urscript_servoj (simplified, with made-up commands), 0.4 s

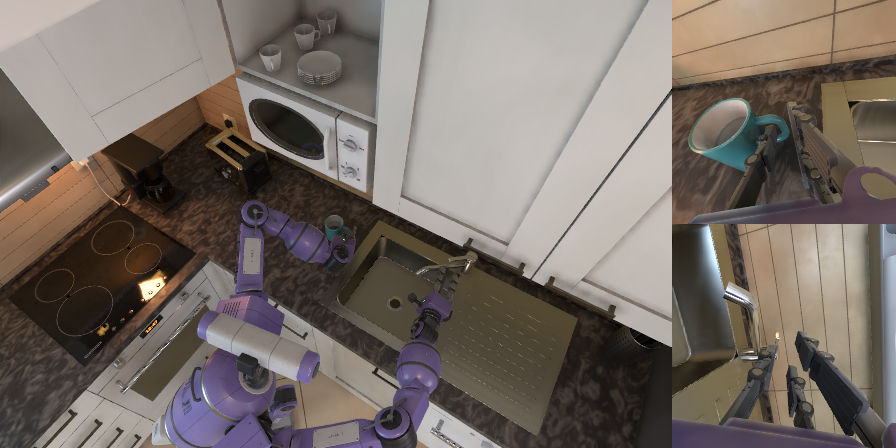R joints 137 38 -108 78 -37 -15 -96, 794 251 1051, 58 80 -15, 39 -11 92, 22. L joints 66 118 -52 128 -139 84 115, 512 575 940, 35 78 -52, 89 -45 -7, 23. Torso joints 313. Camera 335 -361 2347, 8 58 -81, 98 -18 -3
right: servoj([2.3973, 0.6668, -1.8805, 1.3672, -0.6492, -0.2640, -1.6738])
right: rq_move(211)
left: servoj([1.1597, 2.0524, -0.9103, 2.2292, -2.4303, 1.4673, 2.0127])
left: rq_move(210)
set_torso([0.313])

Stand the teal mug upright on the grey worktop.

left: servoj([1.2112, 2.0757, -0.8248, 2.3730, -2.3352, 1.6180, 2.0259])
